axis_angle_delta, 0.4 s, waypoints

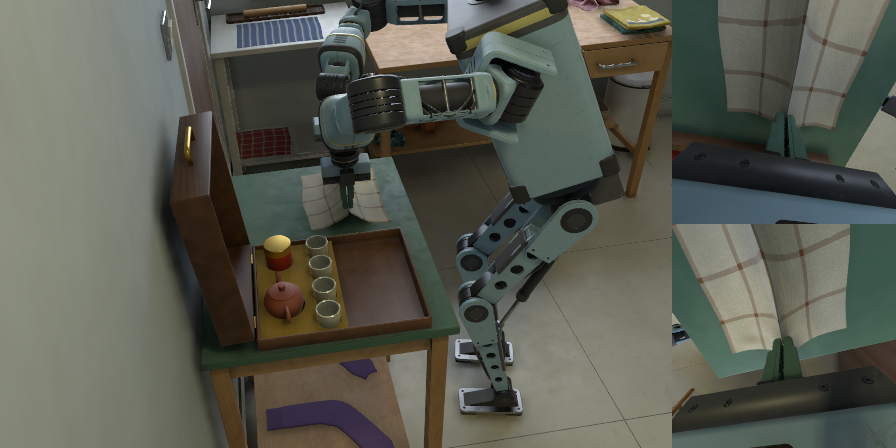R 459 16 51, 0 0 -100, 97 23 0, 3. L 409 217 56, 0 -1 -100, -97 -23 0, 3. Base. Camera 211 1534 998, 14 -79 -60, -99 -13 -6

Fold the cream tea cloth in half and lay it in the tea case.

right position: 0.0 0.0 8.0; rotation: -0.72 0.12 -0.68 0.6; gripper: 0.5
left position: 1.0 0.1 9.0; rotation: 0.29 0.52 0.80 0.3; gripper: 0.5
base: 0.0 0.0 0.0
